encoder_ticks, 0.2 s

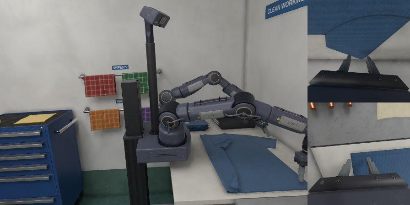R joints 20 71 8 38 -30 69 -97, 643 -375 847, -3 0 -100, -100 0 3, 47. L joints -10 71 -11 60 -22 26 16, 721 127 860, 46 -2 -89, 9 100 2, 47. Torso joints 575. Base. Camera 11 -1197 1420, -3 97 -22, 100 2 -7
2272,2857,2143,2483,1709,2835,946,47,1937,2852,1918,2728,1799,2342,2225,47,575,0,0,2048

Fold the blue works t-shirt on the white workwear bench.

2272,2875,2146,2453,1710,2826,939,47,1925,2887,1882,2692,1813,2315,2291,47,575,0,0,2048
